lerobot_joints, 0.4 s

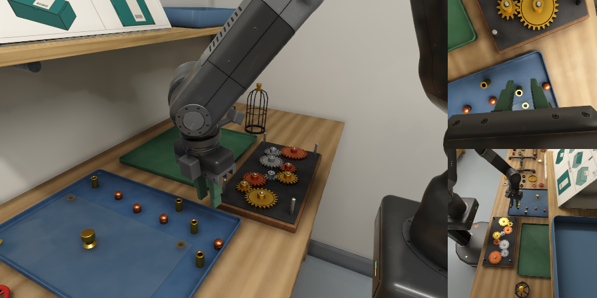R joints -22 43 100 -11 43 136, 485 69 82, -4 -16 -99, -96 27 0, 27. Torso joints 465. Camera 263 483 428, 38 -81 -45, -90 -44 4
{"j1.pos": -21.6, "j2.pos": 42.9, "j3.pos": 100.4, "j4.pos": -11.0, "j5.pos": 42.9, "j6.pos": 135.6, "grip.pos": 25, "t1.pos": 465.3}

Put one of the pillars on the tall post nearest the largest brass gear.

{"j1.pos": -23.9, "j2.pos": 46.8, "j3.pos": 95.8, "j4.pos": -9.0, "j5.pos": 42.7, "j6.pos": 136.3, "grip.pos": 25, "t1.pos": 465.4}
